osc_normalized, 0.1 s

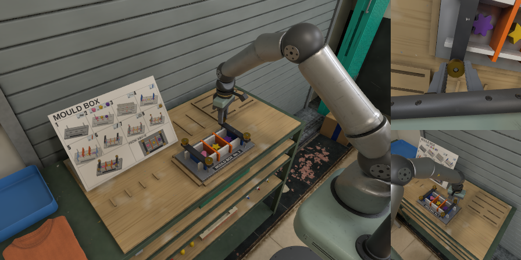R 605 33 106, 0 0 -100, -29 96 0, 27. Camera -15 710 807, 59 -49 -64, -65 -76 0

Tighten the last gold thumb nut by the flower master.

[0.000, 0.000, 0.000, 0.001, 0.000, -0.301, 0.61]
